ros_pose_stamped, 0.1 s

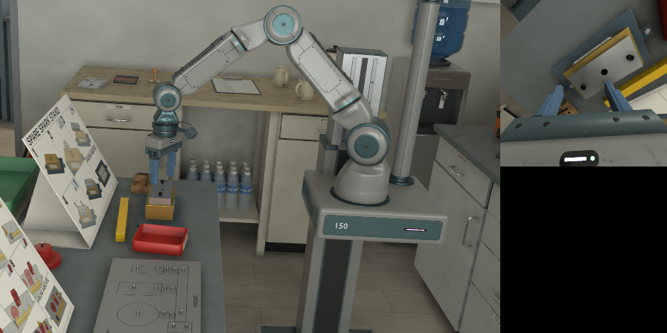R 31 -546 90, 0 -1 -100, 87 -49 1, 70. Base. Camera 1688 -458 734, -94 8 -34, 6 99 9
pose: {position: {x: 0.0313, y: -0.5460, z: 0.0904}, orientation: {x: 0.863, y: 0.505, z: -0.002, w: 0.005}}
gripper: {position: 0.0700}
base: {forward: 0.0000, left: 0.0000, turn_left: 0.000}

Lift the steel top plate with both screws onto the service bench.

pose: {position: {x: 0.0426, y: -0.5458, z: 0.0979}, orientation: {x: 0.939, y: 0.345, z: -0.003, w: 0.004}}
base: {forward: 0.0000, left: -0.0001, turn_left: 0.000}
